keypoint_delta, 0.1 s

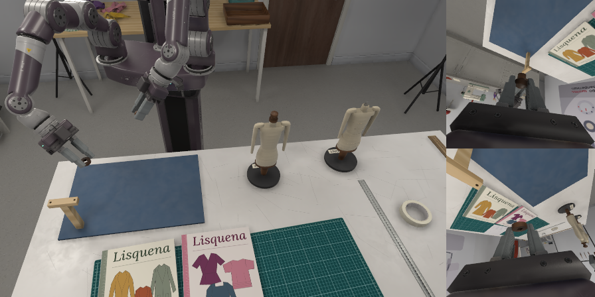R -416 672 576, 62 75 -24, 40 -3 91, 29. L -263 592 702, -58 76 -29, 46 1 -89, 24. Base. Camera 975, 1 73 68, 100 -1 0

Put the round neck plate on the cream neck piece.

R538447494521498540493501489 L501467509498496503516497458 B500500500
